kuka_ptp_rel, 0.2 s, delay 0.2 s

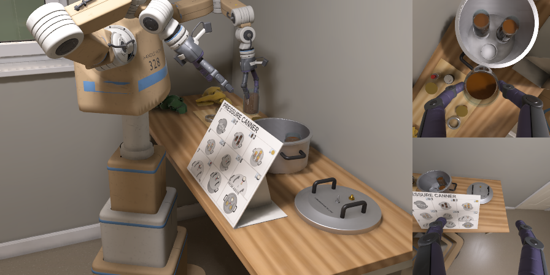R joints 18 108 24 141 -64 19 -142, 345 -339 466, 62 26 -74, 47 -88 9, 126, tips 0 -74 146, 0 74 147. L joints 109 43 -111 110 -70 3 -136, 410 277 243, 16 -7 -99, -39 -92 0, 56, tips 0 37 146, 0 -36 147. Torso joints 646. Base. Camera 478 -1451 801, -13 91 -40, 99 15 1

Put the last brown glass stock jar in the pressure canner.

R: PTP_REL {A1 0.15, A2 -0.03, A3 0.03, A4 0.11, A5 -0.08, A6 0.06, A7 0.10}
L: PTP_REL {A1 -1.53, A2 -5.96, A3 -0.35, A4 -8.27, A5 1.33, A6 1.92, A7 -4.75}
L: GRIP(40.9)
